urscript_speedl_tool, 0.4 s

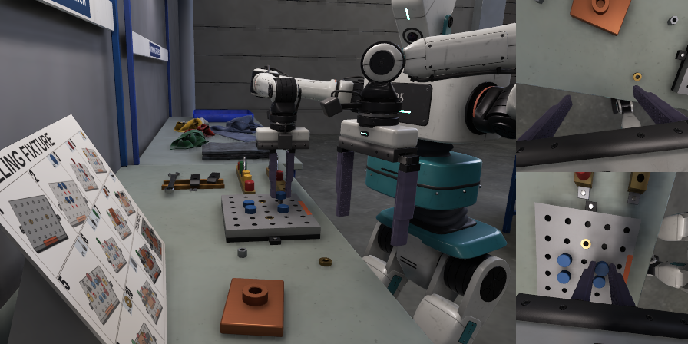R 63 307 990, 0 100 0, 99 0 13, 27. L 190 244 631, 0 100 0, -43 0 90, 128. Base. Camera 372, 0 25 97, 100 -2 0

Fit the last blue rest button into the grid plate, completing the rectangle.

speedl(in_tool([0.000, 0.002, 0.030, 0.00, 0.00, 0.00]), a=5) # right
rq_move(255) # right
speedl(in_tool([0.000, 0.000, 0.000, 0.00, 0.00, 0.00]), a=5) # left
rq_move(0) # left
set_base([0.000, 0.000, 0.000])
